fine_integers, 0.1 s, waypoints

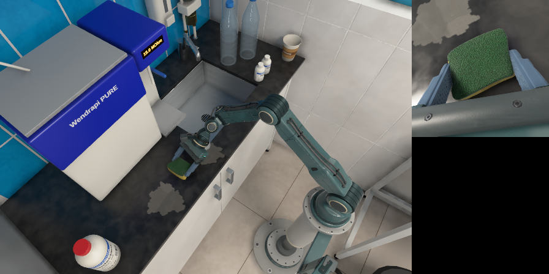R 551 181 919, 20 74 -64, 97 -25 0, 78. Camera 148 461 1905, 35 -39 -85, -80 -60 -6
55100,18078,91895,-19402,-14986,-9132,7781

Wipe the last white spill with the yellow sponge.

55148,12279,91801,-19492,-14986,-9055,7600
